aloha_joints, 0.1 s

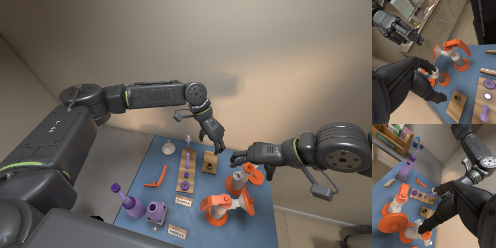R joints 113 65 -119 140 96 -40 -9, 340 -117 317, -1 1 -100, 21 98 1, 81, tips 12 -11 103, 20 89 104, 6 89 105, -8 33 55, -18 33 50. L joints 79 30 -88 97 112 -67 -62, 431 5 264, 1 0 -100, 52 85 0, 60, tips 13 -3 105, 20 -75 105, 6 -75 105, -8 -34 55, -18 -33 50. Torso joints 910. Base. Camera 129 18 717, 64 16 -76, 24 -97 0
[1.382, 0.523, -1.538, 1.684, 1.952, -1.170, -1.085, 0.74, 0.013, -0.003, 0.105, 0.020, -0.075, 0.105, 0.006, -0.075, 0.105, -0.008, -0.034, 0.055, -0.018, -0.033, 0.050, 1.964, 1.139, -2.076, 2.438, 1.670, -0.702, -0.156, 1.00, 0.012, -0.011, 0.103, 0.020, 0.089, 0.104, 0.006, 0.089, 0.105, -0.008, 0.033, 0.055, -0.018, 0.033, 0.050, 0.910, 0.000, 0.000, 0.000]

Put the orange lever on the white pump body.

[1.378, 0.522, -1.542, 1.680, 1.950, -1.166, -1.091, 0.74, 0.013, -0.003, 0.105, 0.020, -0.075, 0.105, 0.006, -0.075, 0.105, -0.008, -0.034, 0.054, -0.018, -0.033, 0.049, 1.961, 1.136, -2.086, 2.436, 1.660, -0.693, -0.155, 1.00, 0.012, -0.011, 0.103, 0.020, 0.090, 0.105, 0.006, 0.089, 0.105, -0.008, 0.033, 0.055, -0.018, 0.033, 0.049, 0.885, 0.000, 0.000, 0.000]
